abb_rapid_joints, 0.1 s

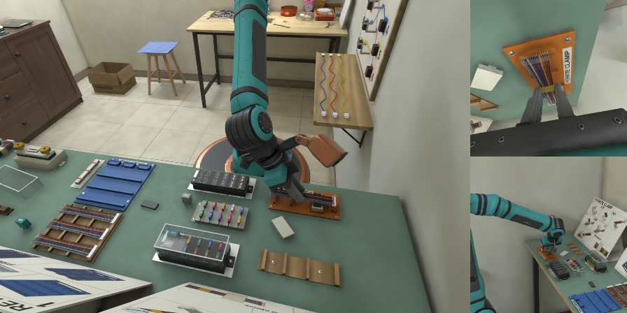R joints 7 -10 128 40 62 -99, 544 66 38, 17 55 -82, -96 30 0, 22. Camera 984 -106 560, -75 2 -66, 7 100 -4
MoveAbsJ [7.2,-10.3,127.5,39.6,62.2,-98.9], vmax, fine, tool0;
g_MoveTo 21.5;

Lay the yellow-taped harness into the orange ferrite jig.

MoveAbsJ [7.2,-10.3,127.7,39.7,62.1,-99.0], vmax, fine, tool0;
g_MoveTo 0.0;
